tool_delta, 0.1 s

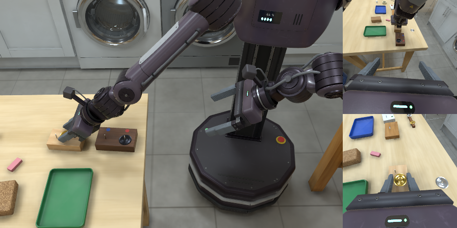R -320 768 618, -73 68 7, 9 0 100, 37. L 101 630 564, -78 60 15, 18 0 98, 110. Camera 812, -1 75 67, 100 1 0

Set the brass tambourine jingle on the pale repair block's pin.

R499500500500500500540 L500500500
